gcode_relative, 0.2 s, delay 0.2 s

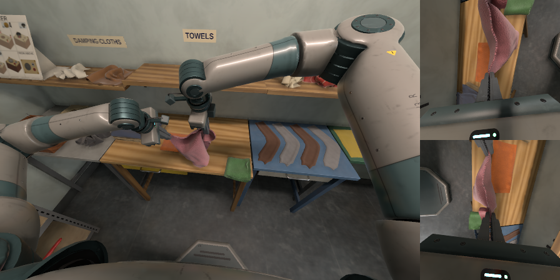R 549 65 1086, 31 -7 -95, 94 -9 32, 4. L 552 243 1026, 50 -11 -86, -85 -25 -46, 3. Base. Camera 135 10 1486, 67 7 -74, 10 -100 0

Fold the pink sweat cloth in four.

T1 G91 G1 X-2.2 Y-1.5 Z1.0 A0.7 B-0.5 C1.9 S1.1
T2 G91 G1 X-2.7 Y2.5 Z16.9 A5.1 B3.7 C-3.2 S0.0
